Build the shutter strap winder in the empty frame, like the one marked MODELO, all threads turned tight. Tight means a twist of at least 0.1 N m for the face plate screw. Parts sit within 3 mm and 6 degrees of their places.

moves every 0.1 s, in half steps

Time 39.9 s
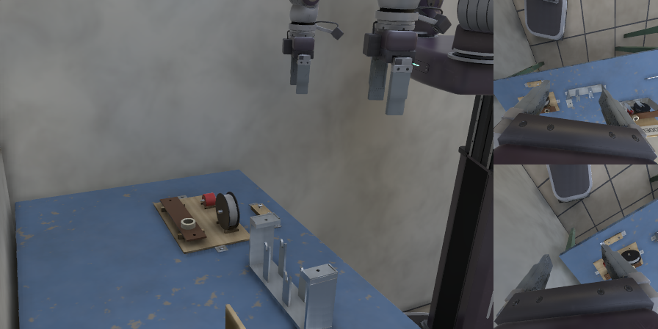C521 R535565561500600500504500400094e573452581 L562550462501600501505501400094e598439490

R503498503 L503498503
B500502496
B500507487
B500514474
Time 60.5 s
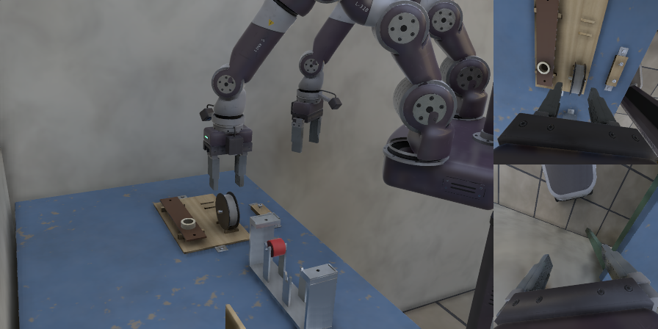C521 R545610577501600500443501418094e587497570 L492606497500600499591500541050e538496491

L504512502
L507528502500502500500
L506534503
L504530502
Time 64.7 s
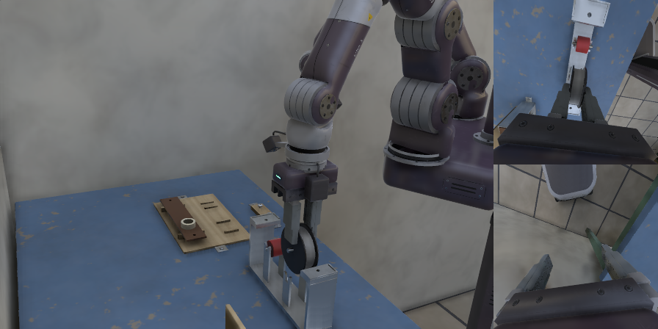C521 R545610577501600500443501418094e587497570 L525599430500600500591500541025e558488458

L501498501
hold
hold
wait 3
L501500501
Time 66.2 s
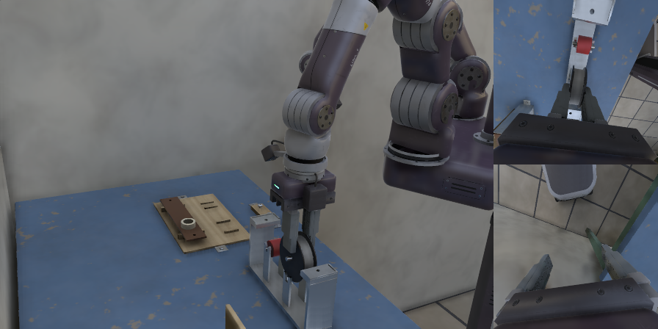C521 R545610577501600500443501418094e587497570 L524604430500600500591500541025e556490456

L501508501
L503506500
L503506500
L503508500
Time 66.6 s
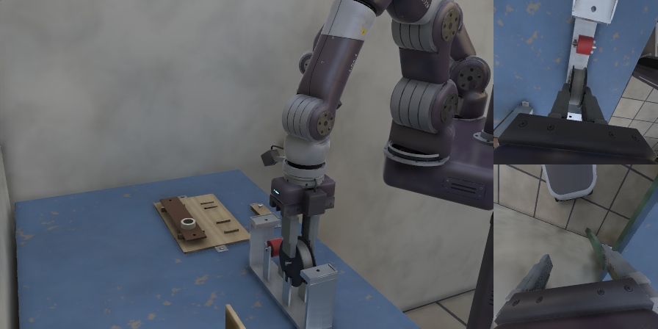C521 R545610577501600500443501418094e587497570 L524606430500600500591500541025e555491456

L501508501
L501508501
L504508502
L504508502
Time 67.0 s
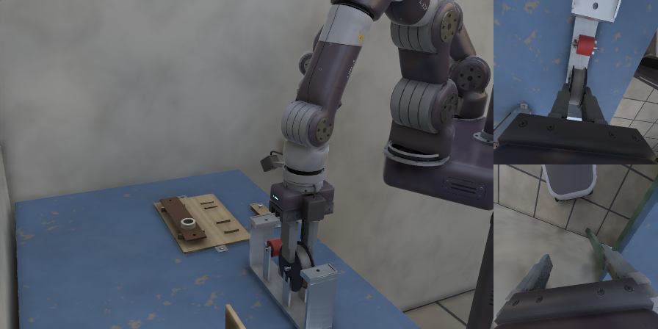C521 R545610577501600500443501418094e587497570 L524609430500600500591500541025e554493455

L503508500
L501508499
L503508500
L501506501
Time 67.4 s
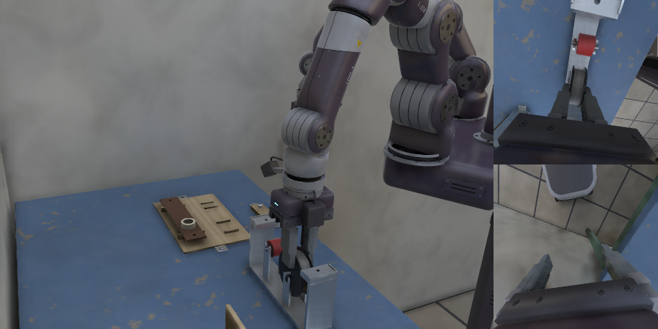C521 R545610577501600500443501418094e587497570 L524611430500600500591500541025e553494453

L501506501
L503508500
L503508500
L503508500
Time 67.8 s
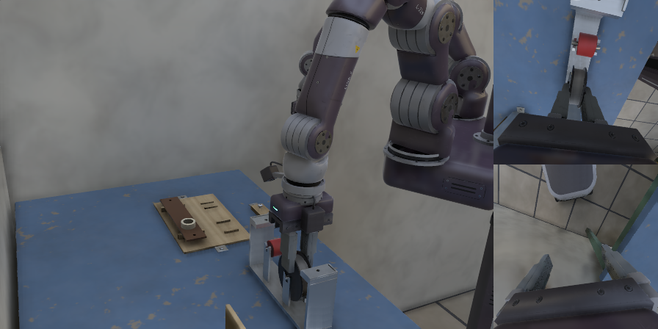C521 R545610577501600500443501418094e587497570 L524613430500600500591500541025e551496453

L503506503
hold
L503496500
hold
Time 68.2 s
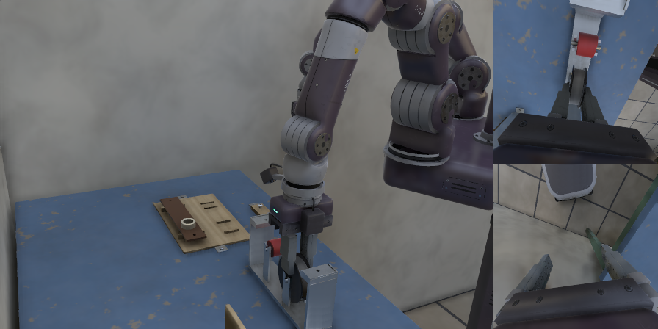C521 R545610577501600500443501418094e587497570 L524614430500600500591500541025e551496452

hold
hold
hold
hold
L503498503500500500518
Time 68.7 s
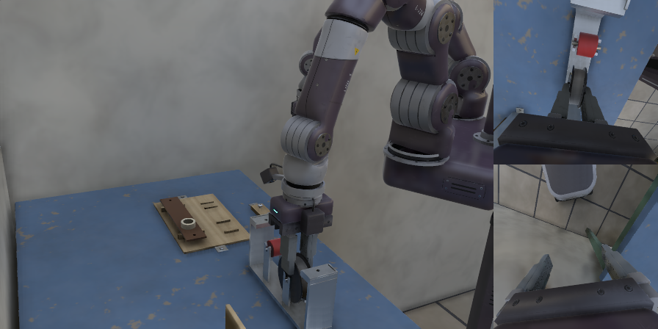C521 R545610577501600500443501418094e587497570 L524614430500600500591500541026e551496452

hold
hold
L503498500
hold
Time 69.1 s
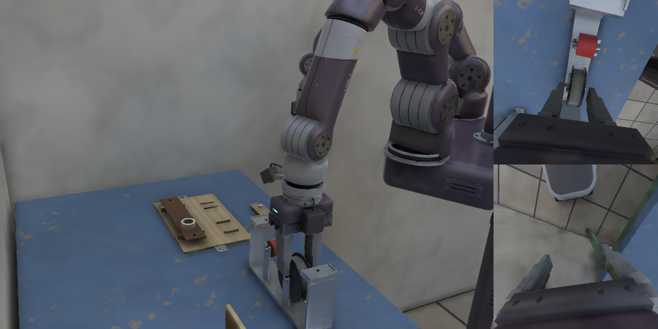C521 R545610577501600500443501418094e587497570 L524614430500600500591500541043e551496452

hold
hold
hold
L503476500
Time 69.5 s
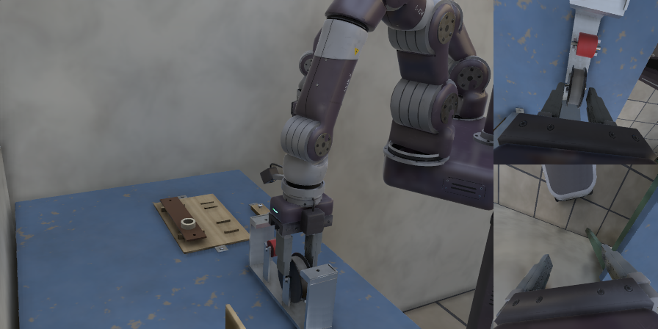C521 R545610577501600500443501418094e587497570 L524614430500600500591500541043e551496452

L500452503501506501503
L488434519500524500500
L475432537500546500503
L463454551500568500500
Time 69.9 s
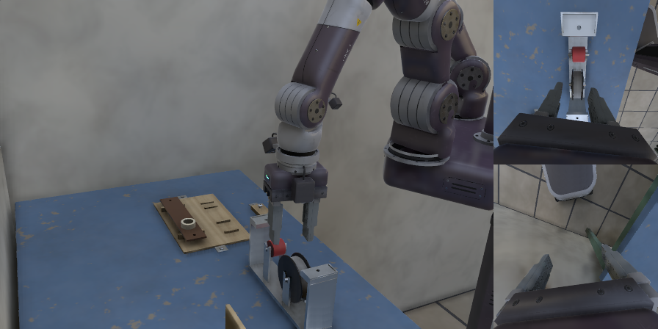C521 R545610577501600500443501418094e587497570 L521602434500600500597500524050e556489459

L453480561500580500504
L448494565500586500500
L450498563500588500504
L451498565500588500500
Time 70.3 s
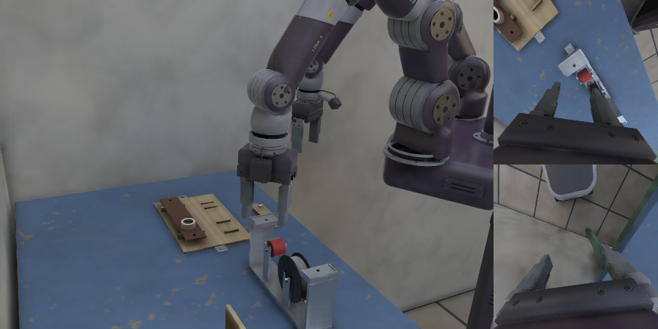C521 R545610577501600500443501418094e587497570 L509600448500600499590500456058e551489466

L450498566500586500503
L450500566500586500500
L450502566501586499500
L450504566501586501500
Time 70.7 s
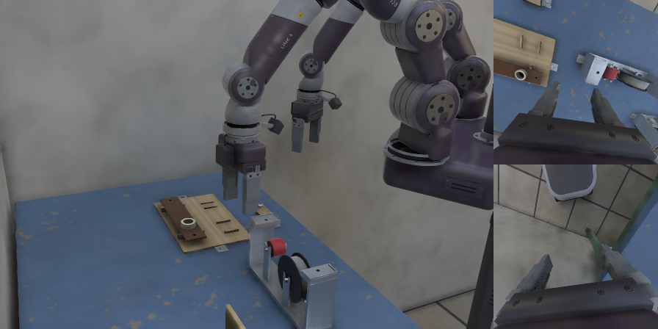C521 R545610577500600500443501418094e587497570 L498600462500600499545499411061e545491473

L451508565501586501504
L451512565500588500500
L450516566500588500500
L450522566501588501500
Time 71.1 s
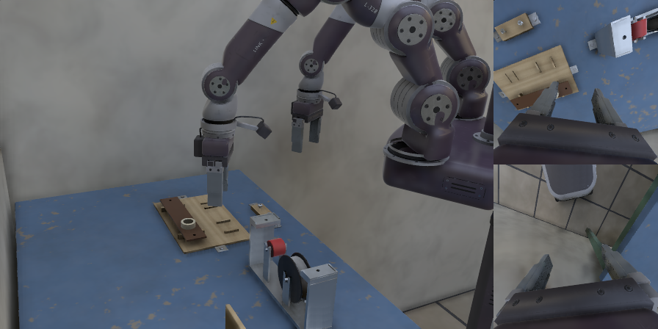C521 R545610577500600500443501418094e587497570 L487603476500600499482500402065e537496479

L450526563501586501500
L450528566500586500500
L451530565499586501500
L453536564500584503500
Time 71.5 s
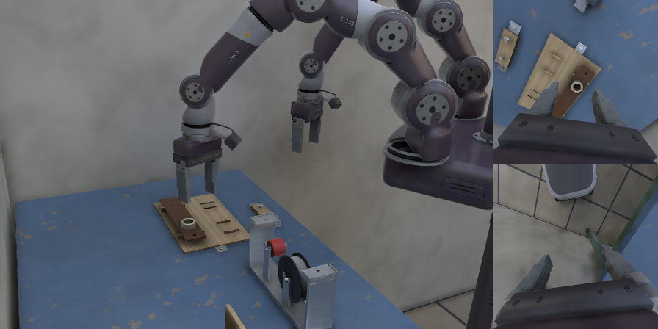C521 R545610577500600500443501418094e587497570 L476610490500600499427500432065e529504486

L459538555501574501500
L473540539501550501500
L487536521501528501500
L494522508
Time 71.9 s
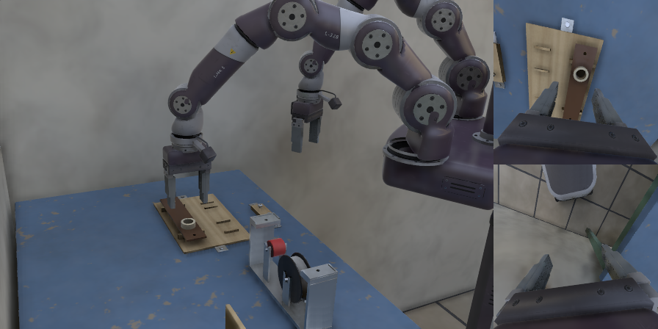C521 R545610577501600500443501418094e587497570 L470618496500600500409501459065e522513491

hold
hold
hold
hold
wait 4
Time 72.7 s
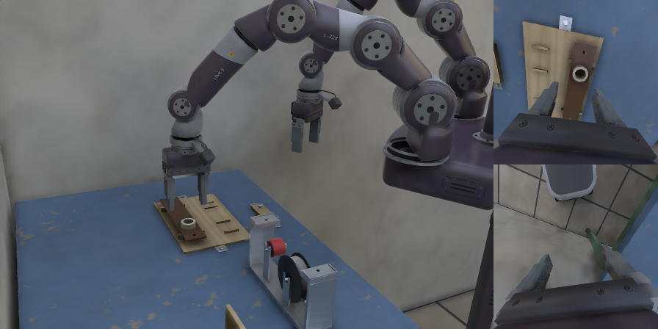C521 R545610577501600500443501418094e587497570 L470618496500600500409500459065e522514491

L500512500
L497526500
L497530500
L499530501
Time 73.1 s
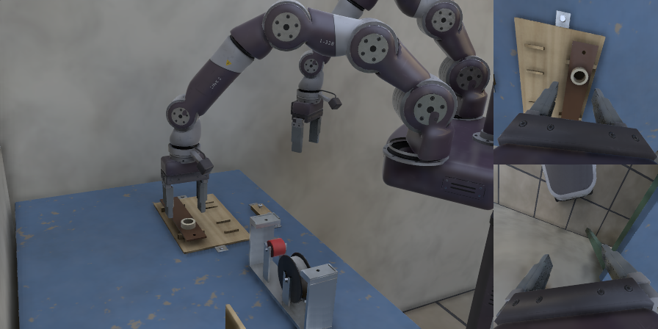C521 R545610577501600500443501418094e587497570 L469624496500600500409500459065e520518491

L499528501
L503526500
L503522500
L503520500
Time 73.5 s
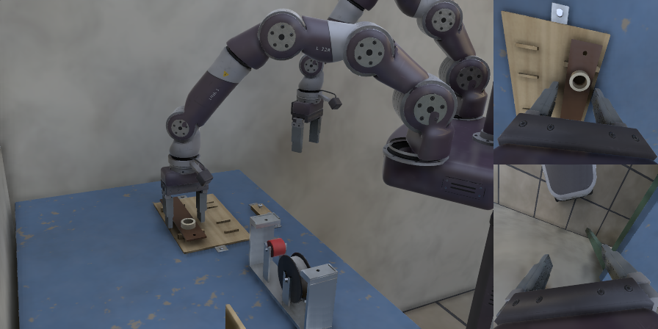C521 R545610577501600500443501418094e587497570 L469630496500600500409500459065e518522491

L501512501
hold
hold
L503496500499500501465
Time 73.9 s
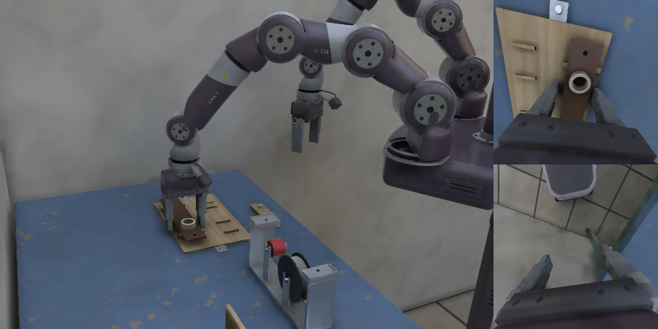C521 R545610577501600500443501418094e587497570 L469631497500600500409500459065e517524491

hold
hold
hold
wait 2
L503474500
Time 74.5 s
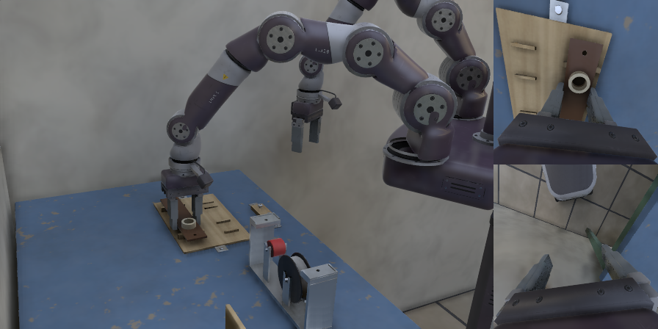C521 R545610577501600500443501418094e587497570 L469631497500600500409499459044e518523491

L504448499500498500500
L512420492500486500500
L520404481501468499500
L532402467501448499500
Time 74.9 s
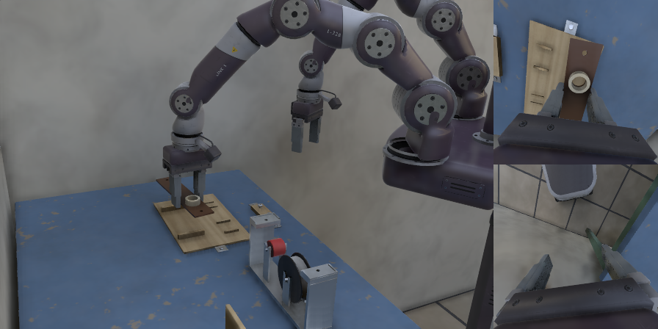C521 R545610577501600500443501418094e587497570 L471613494499600500417499445044e523512490

L544414456501430499500
L548434449501418499500
L550456448500414497500
L551474447500410497500
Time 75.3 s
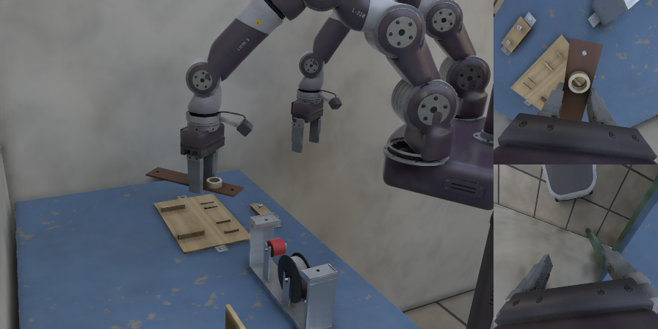C521 R545610577501600500443501418094e587497570 L481601483500600500463500407044e533499484

L551484447500410500500
L551490447500410500500
L553494448500412500500
L554498447501412499500
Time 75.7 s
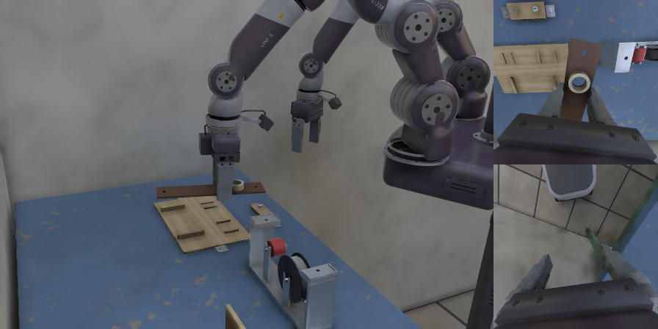C521 R545610577501600500443501418094e587497570 L492600472499600500528500404044e540494478

L553498445500410500500
L551498447500412500500
L551498447500412500500
L551498447500410500500
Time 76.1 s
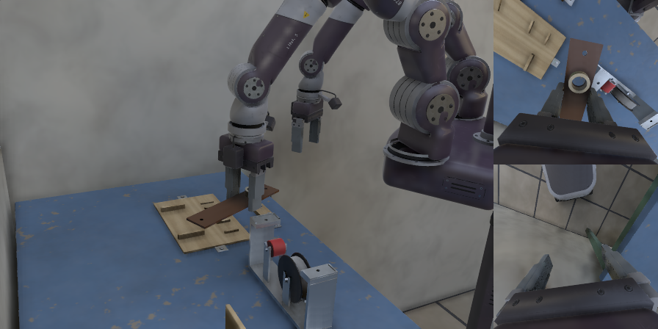C521 R545610577501600500443501418094e587497570 L502600460499600500582501442044e547490473

L551498447500412500500
L551498447500412500500
L551498447500412500500
L550504448500414500500
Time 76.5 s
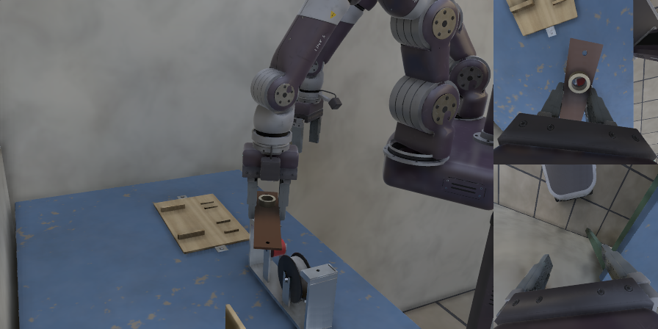C521 R545610577501600500443501418094e587497570 L513600449499600500600501504044e553488468

L547512451500420500500
L535524464499442499500
L519530479499468499500
L509520492500486500500
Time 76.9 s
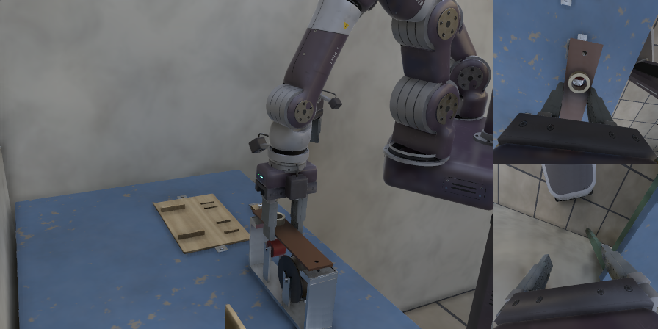C521 R545610577501600500443501418094e587497570 L519605442500600500592500540044e553490463

L504506499
hold
hold
hold
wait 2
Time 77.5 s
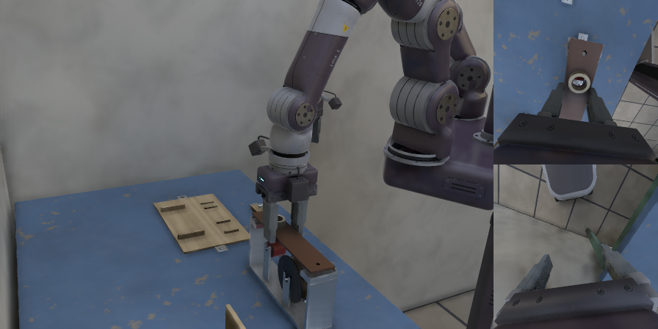C521 R545610577501600500443501418094e587497570 L519606442500600500591500541044e553491462

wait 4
L503498500
L504500499
L504502499
L504504499
L503506500
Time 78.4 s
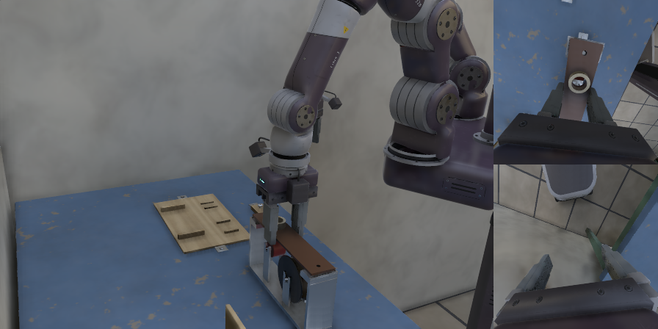C521 R545610577501600500443501418094e587497570 L519607442500600500591500541044e553491462

L503506500
L503504500
L503498500
hold
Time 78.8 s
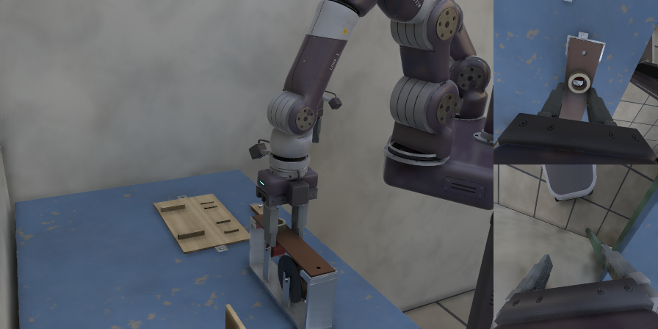C521 R545610577501600500443501418094e587497570 L519607442500600500591500541044e552492461

hold
hold
hold
hold
L501498501500500500514
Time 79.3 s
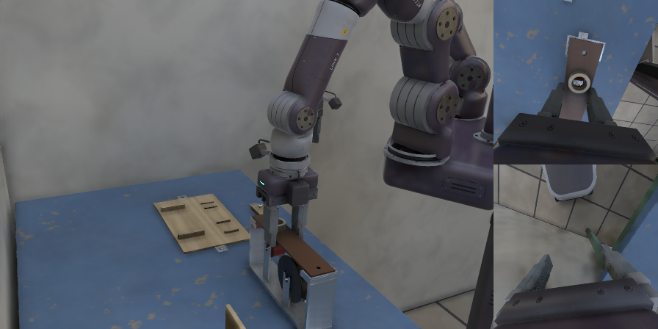C521 R545610577501600500443501418094e587497570 L519607442500600500591500541044e552491461

hold
hold
hold
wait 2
L504478502
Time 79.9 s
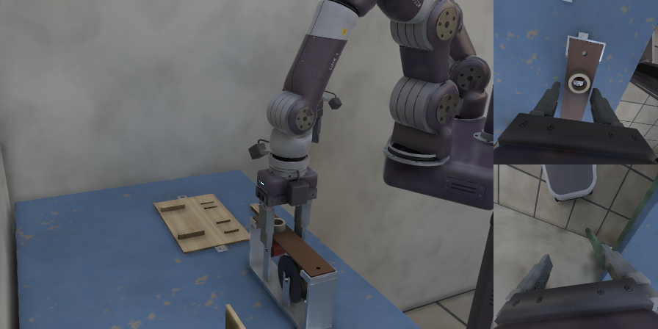C521 R545610577501600500443501418094e587497570 L519607442500600500591500541058e552492462

L504456507499500501492
L502446534499496501500
L502452564500492500489
L500470588500490500500
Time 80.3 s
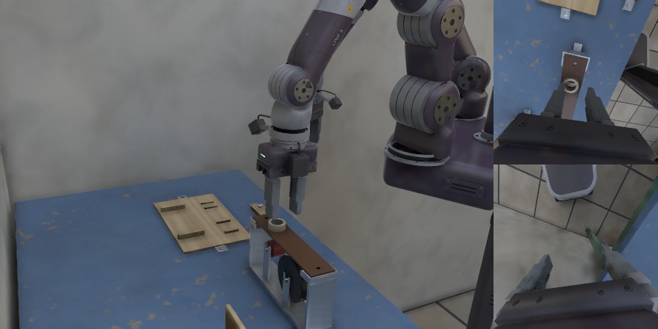C521 R545610577501600500443501418094e587497570 L519598449499600499590501543039e558486469

L499490602501490499492
L499504608501488499500
L501510606503488500494
L501520603503488500500
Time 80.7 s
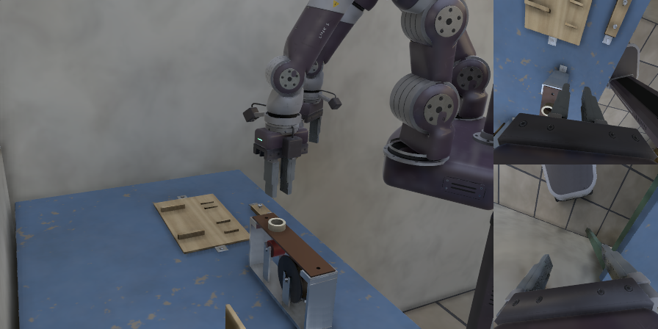C521 R545610577501600500443501418094e587497570 L518598473500600499586500552025e559484479

L501530603503488500500
L500540599503488503500
L500550596503490503500
L501554592503490500500
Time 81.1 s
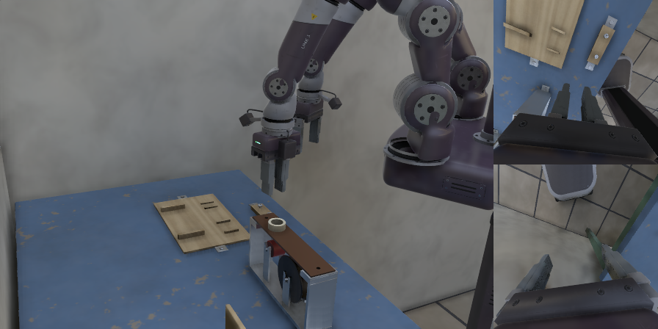C521 R545610577501600500443501418094e587497570 L518608493500600498581501559025e553488488

L503556588503490500500
L503556577504492502500
L502554564504494502500
L502548540503496500500
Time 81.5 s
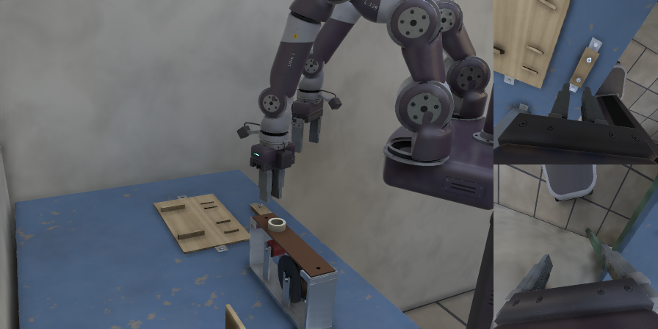C521 R545610577500600500443501418094e587497570 L518619508500600499578500563025e544497499

L502538520
L503522509501498501500
hold
hold
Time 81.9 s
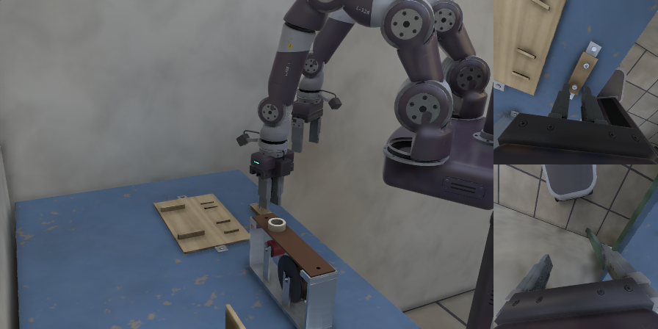C521 R545610577501600500443501418094e587497570 L518624510500600499577500564025e541501502

hold
hold
hold
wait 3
L503512497
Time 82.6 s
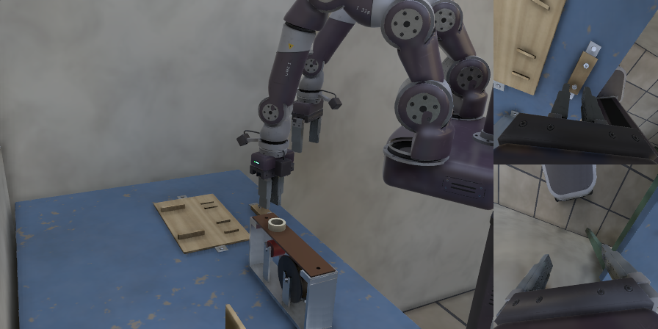C521 R545610577501600500443501418094e587497570 L518624510500600500577500564025e541501501

L503526494
L503528494
L501522499
L503512500
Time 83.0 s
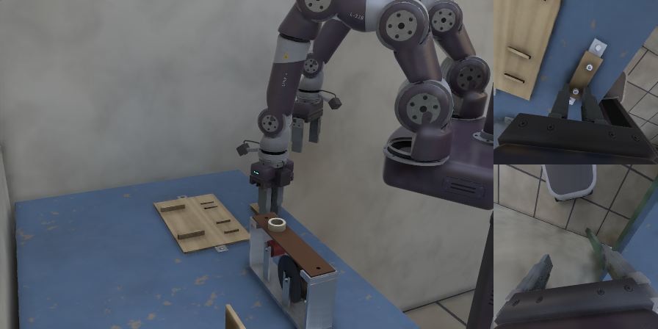C521 R545610577501600500443501418094e587497570 L518630509500600499577500564025e538505502

hold
hold
L501498499500500500497
L501498499500500500496
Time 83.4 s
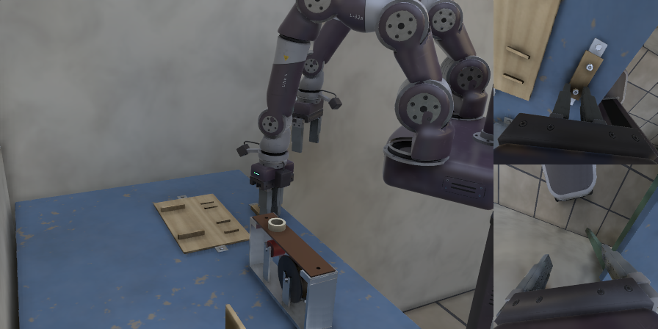C521 R545610577500600500443501418094e587497570 L518630509500600499577500564022e537506502

hold
L503498500501500501497
hold
L503498500500500500497
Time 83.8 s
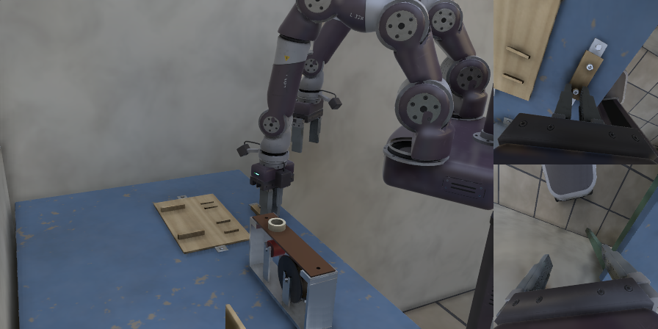C521 R545610577501600500443501418094e587497570 L518630509500600500577500564015e537506502

hold
L501498501500500500497
hold
L503498500500500500497
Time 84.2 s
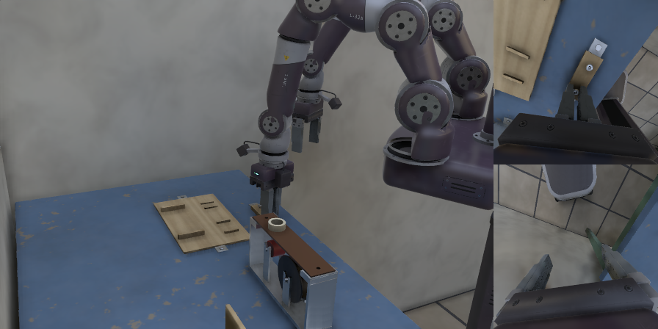C521 R545610577501600500443501418094e587497570 L518630509500600500577500564010e537506502

hold
hold
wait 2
L503492500500500500495
L503482500500500500495
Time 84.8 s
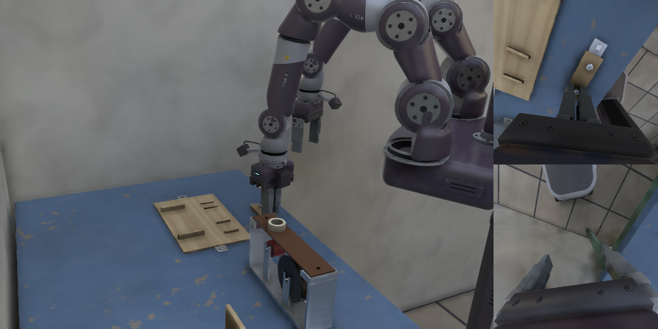C521 R545610577501600500443501418094e587497570 L518630509500600500577500564010e538505502

L503468500500500500495
L503454497
L505436482500492500500
L506422462500482500500
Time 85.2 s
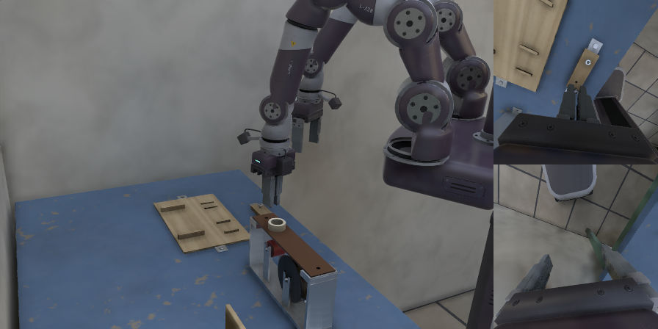C521 R545610577501600500443501418094e587497570 L518620507500600500575500566010e543498499

L511424435500472500500
L514436416499462499500
L514442407497458500500
L513444403497456500500
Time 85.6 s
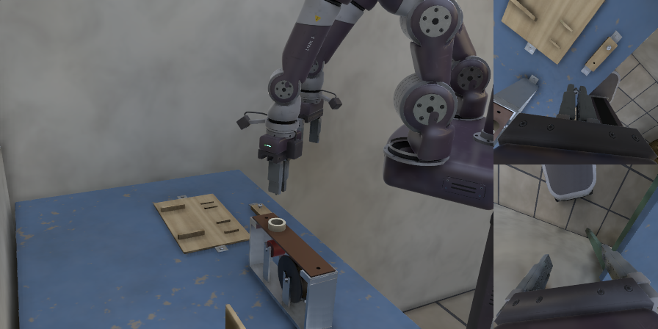C521 R545610577501600500443501418094e587497570 L520606491499600501556500583010e555487487

L516448400497456497500
L516454397497454497500
L516464394497452500500
L519474392497452500500
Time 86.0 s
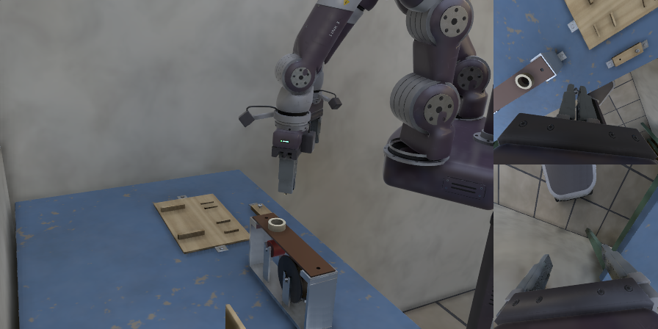C521 R545610577501600500443500418094e587497570 L523596470499600501526499597010e564482478

L519482389496450498500
L516490389496450498500
L516496389497450500500
L518498390497450500500
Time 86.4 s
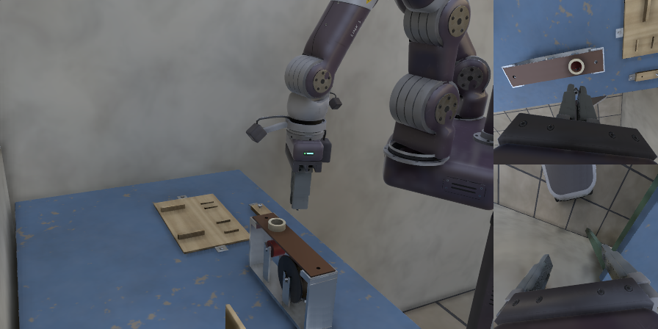C521 R545610577501600500443500418094e587497570 L526594447499600501489499599010e565483469

L519498389499450499500
L518500390499450499500
L518504396497452500500
L516510411497460500500
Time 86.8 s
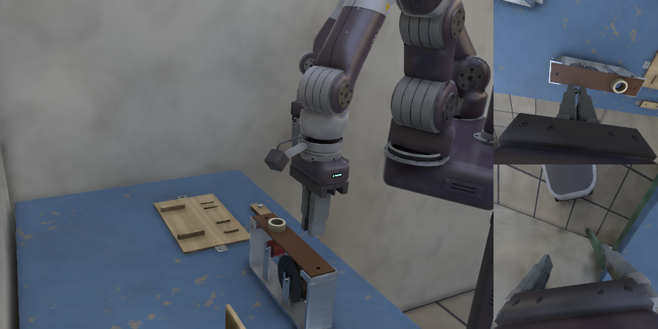C521 R545610577501600500443501418094e587497570 L529594424500600501455499589010e563486458

L511520438497474500500
L507528466497484500500
L505520487
L503506497
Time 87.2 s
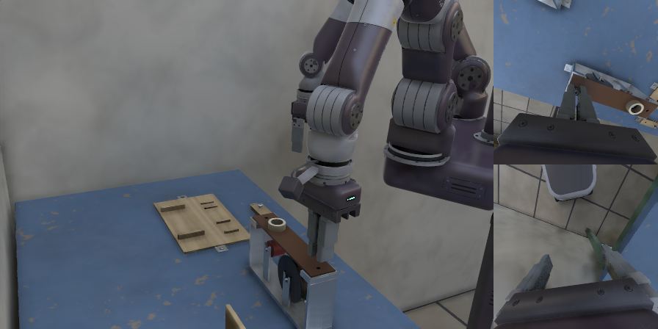C521 R545610577500600500443501418094e587497570 L531599416500600500443500582010e561490451

hold
hold
hold
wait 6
L501500501
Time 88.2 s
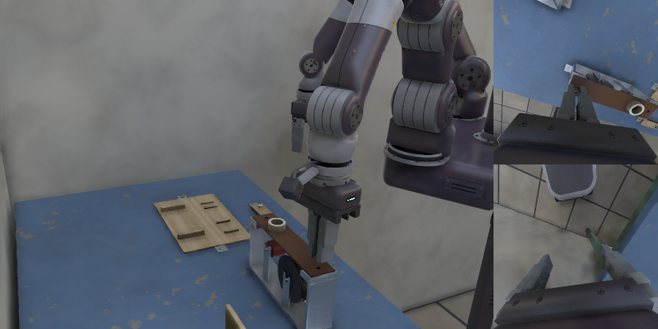C521 R545610577501600500443501418094e587497570 L531599415500600500443500582010e561490451

L501504504
L501508504
L501508504
L501508501
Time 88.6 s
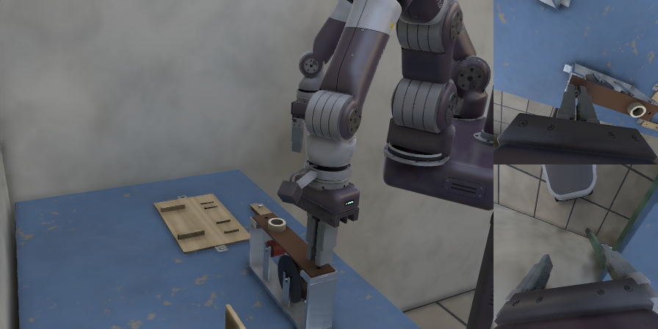C521 R545610577501600500443501418094e587497570 L530601416500600500443500582010e561491451

L503508500
L503508500
L501508501
L501510501
